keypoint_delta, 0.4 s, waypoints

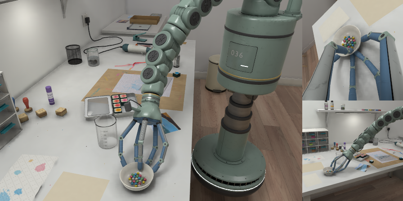R -30 535 513, -14 67 -72, 13 74 66, 5, tips 0 -5 190, 42 -14 192, 6 8 193, -6 8 193, -42 -14 192. Camera 553, 0 51 86, 100 0 0

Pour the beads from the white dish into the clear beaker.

R499501500500494496501503504t500512496i494502499m503504499r497504499l506502499
